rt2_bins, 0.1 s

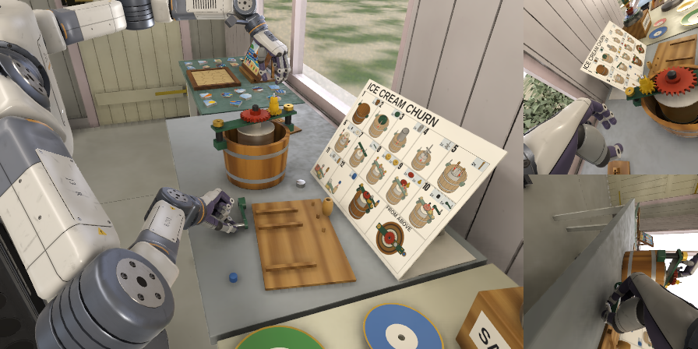R 415 -188 785, 69 -19 -70, 27 96 0, 0, tips 15 36 124, 16 56 126, 6 44 67, -10 40 59, -21 40 54. L 711 143 1011, 0 0 -100, -49 87 0, 34, tips 15 -22 124, 24 -71 125, 6 -71 126, -10 -40 66, -22 -39 59. Base. Camera 168 -797 1341, 40 74 -53, 88 -48 0

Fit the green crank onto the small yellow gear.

0 128 128 129 132 138 128 255 128 128 128 128 128 128 128 128 128 128 128 128 128 128 128 128 128 128 128 128 128 164 128 128 128 128 128 128 128 128 128 128 128 128 128 128 128 128 128 128
